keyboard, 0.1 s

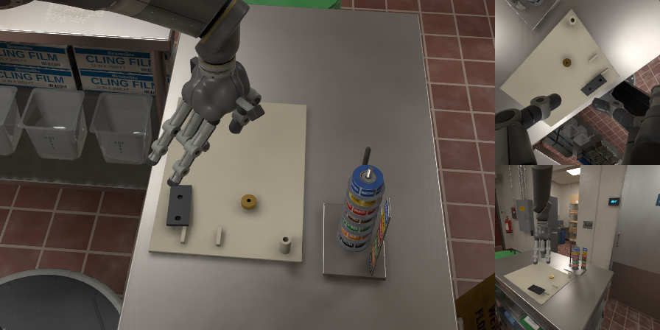R -42 927 801, -1 100 0, -75 -1 -66, 51, tips 0 -40 165, 30 125 157, 0 34 161, -30 125 157. Base. Camera 1137, 1 78 62, 100 -1 0

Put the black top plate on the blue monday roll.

> a12 f21 s1 e7 x5 thumb 0 -1 0 middle 0 1 0
